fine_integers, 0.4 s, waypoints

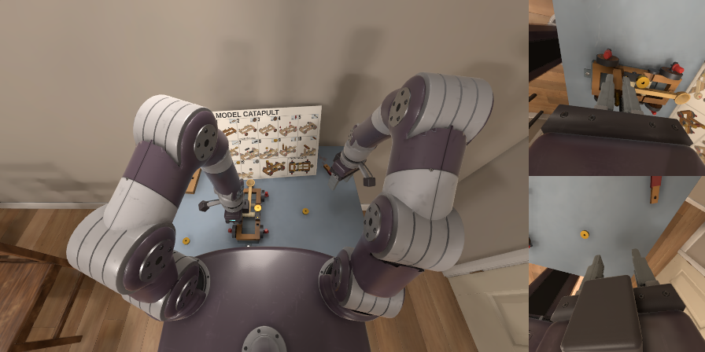R 395 -260 172, 0 1 -100, 52 -85 -1, 53. L 287 94 101, 0 1 -100, 100 -1 0, 15. Base. Head 0 57. Camera 12 -1 808, 54 0 -84, 0 -100 0
39495,-25991,17156,-30164,-8524,33,5288,28747,9380,10143,-22282,-22020,-72,1519,0,0,0,4,10011

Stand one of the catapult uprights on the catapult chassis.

39506,-25985,17153,-30169,-8525,36,5288,28738,9341,9582,-22279,-22023,-80,38,-10,15,2,7,10014
